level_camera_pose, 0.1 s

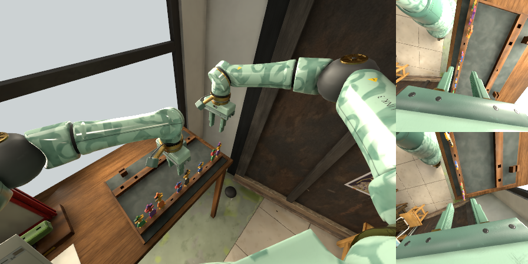R 77 416 470, 0 100 0, -72 -1 69, 40. L -78 467 306, -1 100 0, -72 -1 69, 40. Base. Camera 689, 0 69 72, 100 0 0
R519604367500600500428499569040 L480617327499600500428499569040 B500500500

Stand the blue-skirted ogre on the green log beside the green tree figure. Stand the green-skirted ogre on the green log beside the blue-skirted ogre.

R519616367499600501428499569040 L480629326500600501428499569040
